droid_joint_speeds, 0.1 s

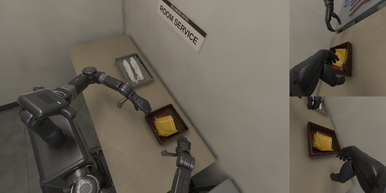R joints 84 66 -85 101 88 -47 -10, 521 -279 973, 12 -1 -99, 73 67 8, 59, tips 15 10 124, 21 84 125, 4 84 125, -13 84 122, -28 87 109. L joints 70 38 -68 112 66 -62 4, 462 40 978, 16 -2 -99, -44 89 -9, 59, tips 15 -10 124, 21 -84 125, 4 -84 125, -12 -84 121, -27 -87 109. Torso joints 308. Base. Camera 152 -334 1875, 37 43 -82, 83 -55 8

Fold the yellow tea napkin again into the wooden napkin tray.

[-0.05, 0.41, 0.01, 0.59, -0.47, 0.05, 0.77, 0.33, 0.000, -0.010, 0.000, 0.000, 0.009, 0.000, 0.000, 0.017, 0.000, 0.000, 0.000, 0.000, 0.000, 0.000, 0.000, -0.14, 0.42, 0.13, 0.42, -0.20, -0.01, 0.48, 0.33, 0.000, 0.009, 0.000, 0.000, 0.000, 0.000, 0.000, 0.000, 0.000, 0.000, -0.010, 0.000, 0.000, 0.000, 0.000, 0.000, 0.000, 0.000, 0.00]
